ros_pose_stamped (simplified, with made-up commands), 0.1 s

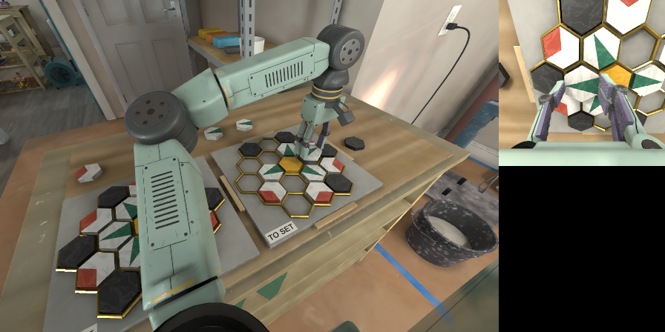R 553 -387 72, 0 0 -100, -4 100 0, 57. Base. Head -26 43. Camera 230 -37 418, 65 -32 -69, -44 -90 0
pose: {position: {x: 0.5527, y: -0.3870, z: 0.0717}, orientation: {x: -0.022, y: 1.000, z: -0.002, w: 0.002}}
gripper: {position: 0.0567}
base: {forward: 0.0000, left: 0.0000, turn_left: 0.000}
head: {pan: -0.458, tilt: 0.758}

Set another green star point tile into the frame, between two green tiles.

pose: {position: {x: 0.5527, y: -0.3870, z: 0.0687}, orientation: {x: -0.023, y: 1.000, z: -0.002, w: 0.002}}
gripper: {position: 0.0492}
base: {forward: 0.0000, left: 0.0001, turn_left: 0.000}
head: {pan: -0.455, tilt: 0.757}
